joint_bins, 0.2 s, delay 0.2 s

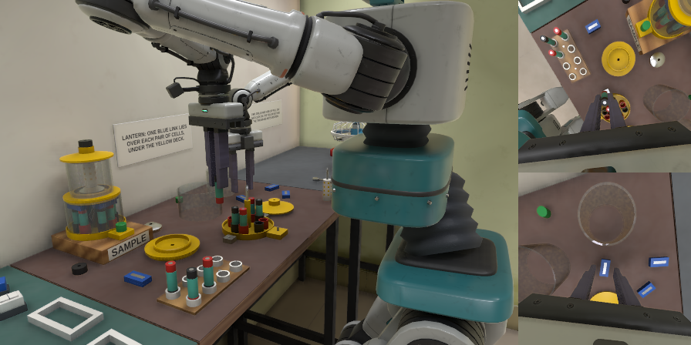R joints 104 31 -124 90 -77 64 -103, 502 -183 44, 0 -1 -100, -42 -91 0, 42. L joints 112 31 -108 115 -75 77 -29, 379 104 149, -1 1 -100, 95 -30 -1, 16. Torso joints 308. Base. Camera -83 740 367, 48 -84 -25, -87 -49 -2

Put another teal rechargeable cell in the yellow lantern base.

128 128 128 128 128 128 128 84 122 101 130 102 129 126 151 26 128 128 128 128
